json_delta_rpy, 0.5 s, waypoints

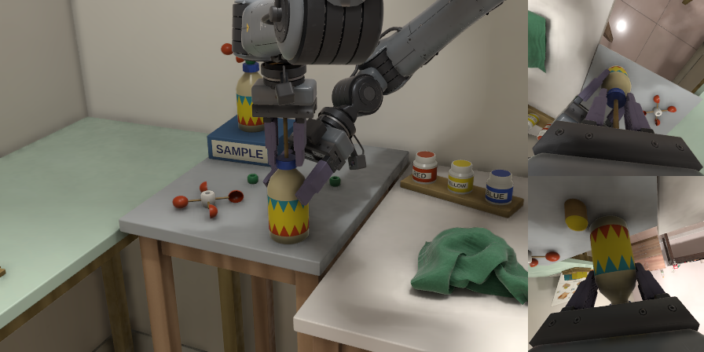R 308 -76 87, 29 78 -55, -94 35 0, 65. L 307 -75 145, 0 0 -100, 96 27 0, 33. Base. Camera -145 859 571, 43 -81 -40, -89 -45 -4

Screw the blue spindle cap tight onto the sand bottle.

{"right": {"position": {"x": 0.2, "y": 0.3, "z": -0.1}, "rotation": {"roll": 0.3, "pitch": -0.3, "yaw": 0.1}, "grip": 0.59}, "left": {"position": {"x": -0.2, "y": -1.4, "z": -0.1}, "rotation": {"roll": 0.1, "pitch": 0.0, "yaw": -61.5}, "grip": 0.00}}
